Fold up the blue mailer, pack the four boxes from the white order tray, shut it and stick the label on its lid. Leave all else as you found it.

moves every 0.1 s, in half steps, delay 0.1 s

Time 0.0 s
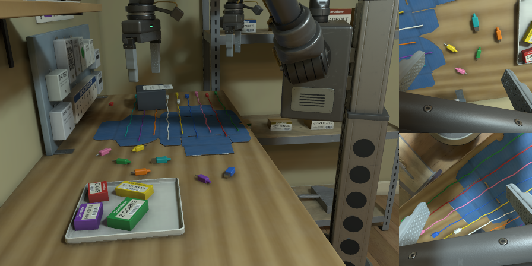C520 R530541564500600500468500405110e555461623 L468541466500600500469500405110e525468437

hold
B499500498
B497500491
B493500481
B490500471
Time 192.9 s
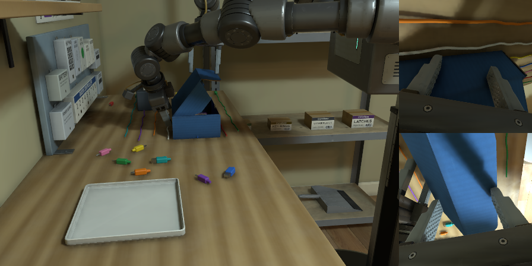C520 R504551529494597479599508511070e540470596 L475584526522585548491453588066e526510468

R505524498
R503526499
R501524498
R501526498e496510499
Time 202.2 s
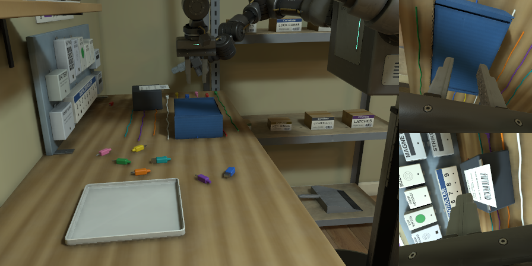C520 R474560598409541510542590508000e566502646 L498555515499599514400500493034e528476452

R503540499499500508524
R501556503499500508500
R499552502497500509515e502564501
R496550501497500509500e499572497
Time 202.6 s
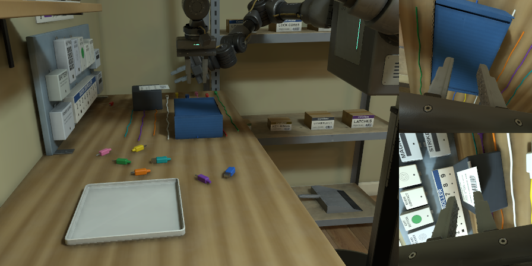C520 R474568598408537509538592507024e566508646 L498555515499599514400500493034e528476452

R496548501499502508500e498572493
R494530500
hold
R499500497
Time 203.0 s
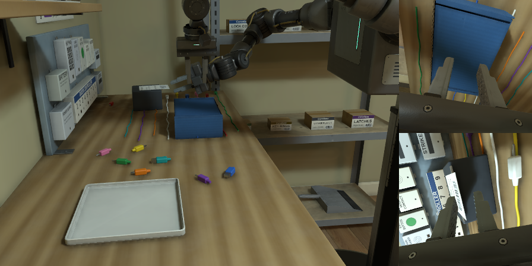C520 R473575598406533510534594506024e566520645 L498555515499599514400500493034e528476452

hold
hold
R490500498
R480500497
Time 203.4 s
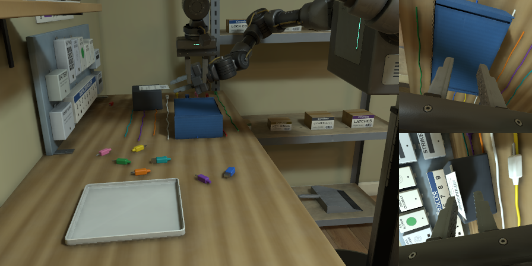C520 R473576597406533510534594506024e565520645 L498555515499599514400500493034e528476452

R474500495
R474500495500500500497
R474500495
R476500496500500500492
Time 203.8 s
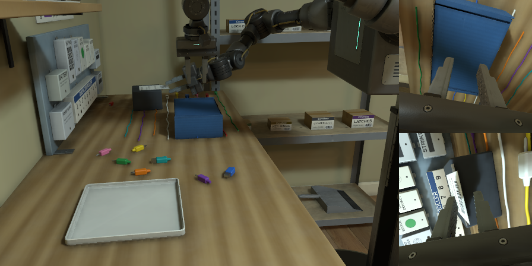C520 R468576597406533510534594506024e563520643 L498555515499599514400500493034e528476452

R486498497
R494494498500500500495
hold
hold
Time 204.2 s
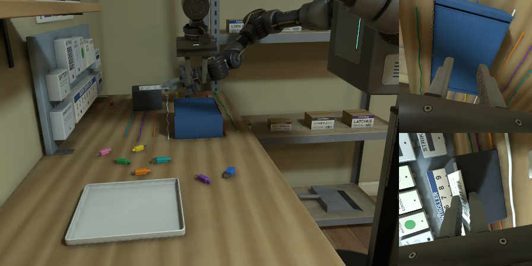C520 R465575596406533510534594506011e562520642 L498555515499599514400500493034e528476452

hold
R501500498500500500496
hold
R501502498500498500497
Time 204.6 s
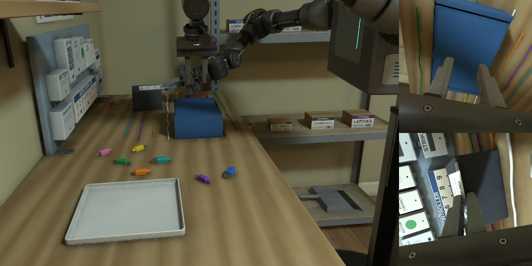C520 R466575596406533510534594506006e562520642 L498555515499599514400500493034e528476452

hold
hold
hold
R506502500501500496497
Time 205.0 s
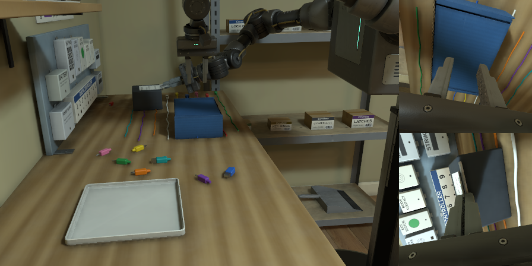C520 R465574596406531509532595506001e562520642 L498555515499599514400500493034e528476452

R515484501
R523470502500500500500e515480516
R526450503498500506500e518478519
R521444506498500510500e517482517
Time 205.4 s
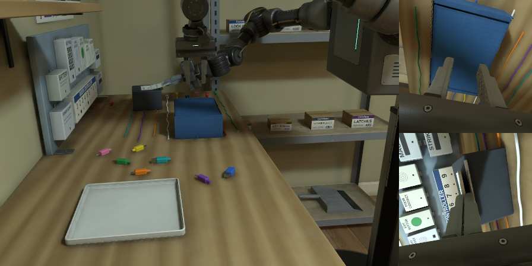C520 R468569597405530509531595506000e564517645 L498555515499599514400500493034e528476452

R516444504498500510500e515486516
R508460501499500508500e514490509
R502478501e509496505
R502494501499500502500e499500502
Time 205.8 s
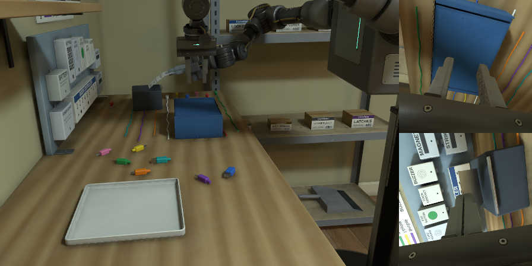C520 R470560597404526509526596505000e567515647 L498555515499599514400500493034e528476452

hold
hold
R490494456497472503500
R483490411494444504500
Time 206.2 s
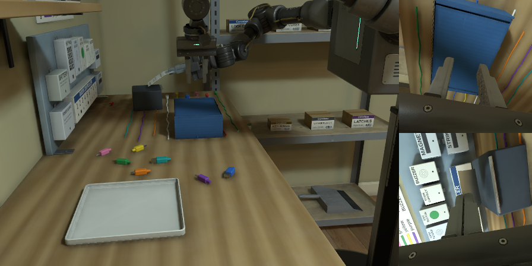C520 R471560597404525508525597505000e567515647 L498555515499599514400500493034e528476452

R487488385494428506500e495488496
R498490382494426506500 L502500501
R514494384492426505500
R529498385492424505500
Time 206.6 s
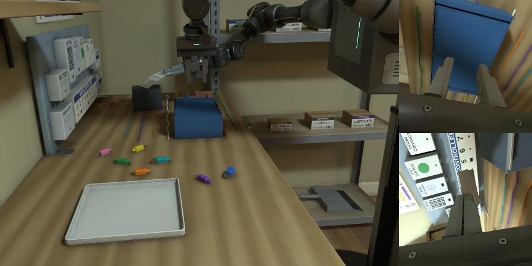C520 R469558572412520458517598511000e565514646 L498555515499599514400500493034e528476452

R548502390492424505500e477504481 L499500502
R564506393492424505500
R581510395494426506500
R592514397494426506500 L502498501
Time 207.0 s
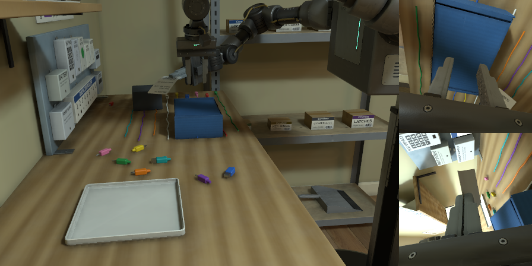C520 R478559554438515423509599512000e562515643 L498555516499599514400500493034e528476452

R602518405492428505500 L502498501500498500500
R600520417492434504500e465520462 L502502501
R568522446495456502500e473518469 L499522502
R530520475e484514479 L501544504
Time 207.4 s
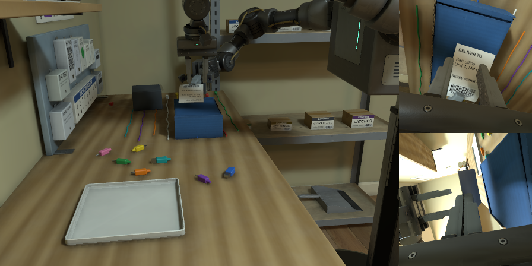C520 R497563536480509402500600509000e555519636 L499556516499599514400500492034e528477453

R506524494 L500558506
R500520500 L500556506
R499522502502500501500 L499548504
R499522502504500501500 L500540500
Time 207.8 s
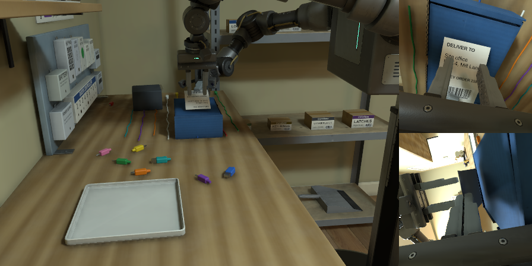C520 R498567535481509402500600509000e554522635 L498566517499599513400501492034e526482454

R501524503506500502500 L500536500
R501522504 L500534500
R499514504 L500530500
R499506502503500499500 L500524500
